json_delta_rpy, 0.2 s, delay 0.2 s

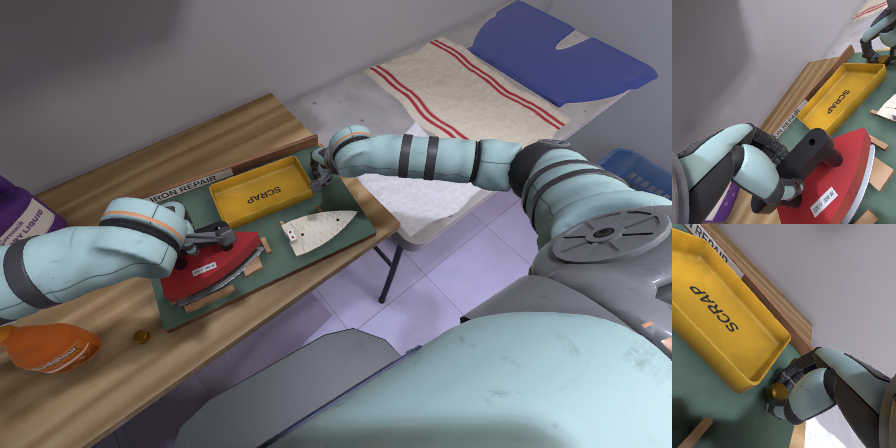R 505 -253 32, 0 0 -100, 100 -1 0, 16, tips 14 25 104, 18 54 105, 4 53 105. L 411 39 147, 0 0 -100, -100 5 0, 23, tips 12 -21 104, 17 -56 105, 3 -56 105. Base. Camera 88 -36 620, 43 -27 -86, -49 -87 3

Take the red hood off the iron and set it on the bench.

{"right": {"grip": 0.02}, "left": {"position": {"x": 1.4, "y": 2.4, "z": 42.3}, "rotation": {"roll": -0.1, "pitch": -0.1, "yaw": 0.4}, "grip": 0.09}}
